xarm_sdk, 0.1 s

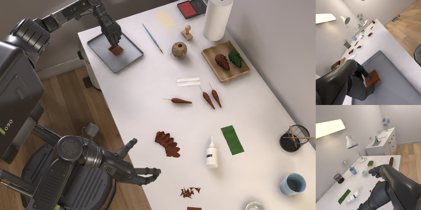R 493 21 324, 46 70 -55, 83 -56 -1, 96, tips 15 -12 123, 21 106 124, 4 106 125, -13 107 122, -28 104 102. L 89 585 28, 21 -10 -97, -84 49 -23, 7, tips 15 -31 124, 16 -62 125, 6 -44 72, -10 -41 63, -21 -39 57. Camera 624 -231 1165, -16 45 -88, 93 36 1
right.set_servo_cartesian([493.2, 21.4, 324.0, -179.1, -56.8, 55.3])
right.set_gripper_position(850)
right.move_thumb(14.9, -12.0, 123.1)
right.move_index(21.1, 105.6, 124.2)
right.move_middle(3.9, 106.3, 125.3)
right.move_ring(-12.6, 106.7, 121.6)
right.move_little(-28.2, 104.3, 102.2)
left.set_servo_cartesian([89.3, 585.2, 27.8, -166.6, 1.4, -120.2])
left.set_gripper_position(64)
left.move_thumb(15.3, -30.8, 124.5)
left.move_index(15.8, -61.6, 125.0)
left.move_middle(6.1, -44.5, 71.7)
left.move_ring(-9.9, -40.6, 63.4)
left.move_little(-21.0, -38.8, 57.4)

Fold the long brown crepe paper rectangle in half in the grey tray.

right.set_servo_cartesian([493.4, 21.7, 323.9, -178.9, -56.7, 55.2])
left.set_servo_cartesian([83.8, 589.7, 28.6, -176.0, 0.5, -120.0])
left.set_gripper_position(108)
left.move_thumb(15.3, -27.2, 124.7)
left.move_index(15.4, -66.2, 125.1)
left.move_middle(6.1, -43.9, 73.2)
left.move_ring(-9.9, -40.0, 65.3)
left.move_little(-20.9, -38.8, 58.7)
